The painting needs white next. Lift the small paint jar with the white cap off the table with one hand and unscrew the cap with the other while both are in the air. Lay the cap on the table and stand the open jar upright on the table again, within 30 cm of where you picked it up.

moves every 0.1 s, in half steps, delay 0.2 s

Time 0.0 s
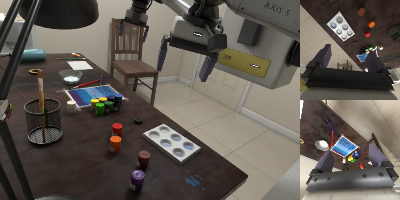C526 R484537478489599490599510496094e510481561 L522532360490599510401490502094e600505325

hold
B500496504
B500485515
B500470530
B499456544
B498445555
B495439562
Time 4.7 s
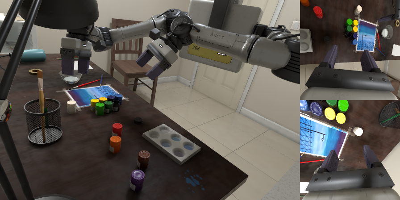C526 R444562408501598481462482409070e446546497 L500551413438577487450474583065e597517371

R497548463518572497500 L464508513468526511500
R497542477511562497500 L471502506472522509500
R499532490505546499500 L480500502477516507500
R499518497502526501500 L488500500486510503500
R500508500500512500500 L494500499
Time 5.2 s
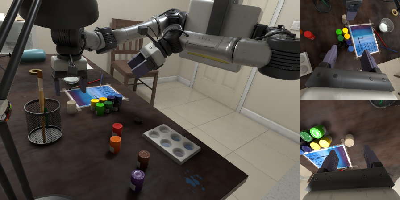C526 R444574398500600500415500447070e453543478 L491553417427566482473497596065e588516375

hold
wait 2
R500500500
R500500500500498500470
R503504495
R507510488
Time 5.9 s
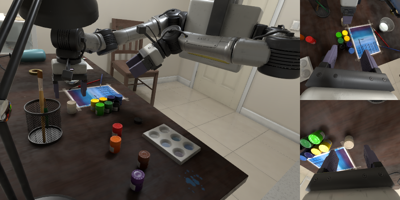C526 R444575398500600500411500454070e454544477 L489553417426565482476500597065e588516375

R508520486
R507530492
R504532498
R503526499
R500516500
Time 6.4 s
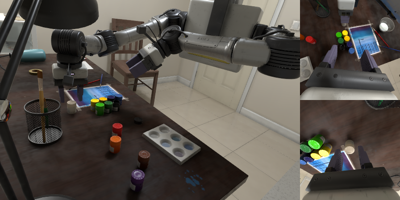C526 R445579395500600500412500453040e456546475 L490553417426565482476500597065e588516375

L500500500
R498502499
R500500500500502500460
R500500500
R500500500
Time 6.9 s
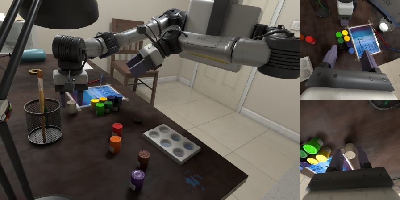C526 R446583395500600500412500453040e456547475 L490553417426565482476500597065e588516375

hold
hold
hold
hold
hold
